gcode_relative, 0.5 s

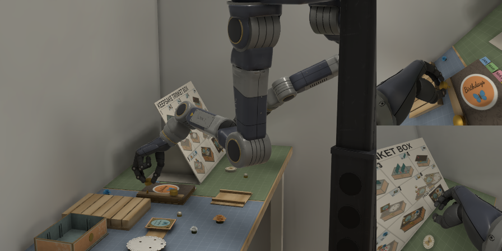R 468 -300 139, 48 43 -76, 65 -76 -1, 15, tips 16 32 124, 24 62 125, 7 62 125, -10 40 66, -21 39 60. L 494 145 70, 2 16 -99, -91 -41 -8, 16, tips 15 -30 124, 24 -63 125, 6 -58 125, -10 -43 56, -22 -42 51. Base. Camera -708 1488 678, 60 -77 -24, -79 -61 -2

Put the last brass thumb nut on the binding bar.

T1 G91 G1 X-0.4 Y0.1 Z0.2 A0.0 B0.0 C0.0 S15.2
T2 G91 G1 X3.1 Y1.5 Z-14.1 A0.0 B0.1 C0.6 S0.0
T2 M100 (thumb) 0.1 0.6 -0.7
T2 M100 (index) -0.1 -1.0 0.0
